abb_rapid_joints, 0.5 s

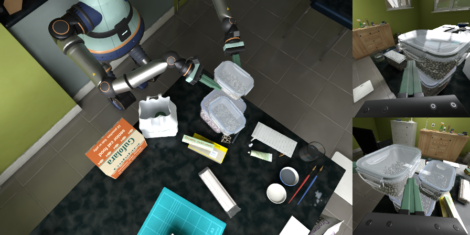R joints 74 11 -63 79 -159 59 49, 685 22 971, 89 29 -36, 30 -95 -2, 0. L joints 108 34 -125 70 32 11 -103, 716 133 967, 74 -61 -27, -64 -77 -2, 0. Torso joints 213. Camera 838 -451 1841, -22 28 -94, 76 64 1
T_ROB_R: MoveAbsJ [73.7,10.9,-62.6,79.2,-159.2,58.5,49.4], vmax, fine, tool0;
T_ROB_R: g_MoveTo 0.0;
T_ROB_L: MoveAbsJ [107.7,34.2,-125.2,70.1,31.7,11.4,-102.8], vmax, fine, tool0;
T_ROB_L: g_MoveTo 0.0;
Set_torso [212.5];

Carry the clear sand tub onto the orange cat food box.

T_ROB_R: MoveAbsJ [76.4,28.3,-55.5,98.9,-140.7,62.2,39.9], vmax, fine, tool0;
T_ROB_L: MoveAbsJ [119.9,32.8,-125.1,86.4,32.3,2.1,-96.6], vmax, fine, tool0;
T_ROB_L: g_MoveTo 0.3;
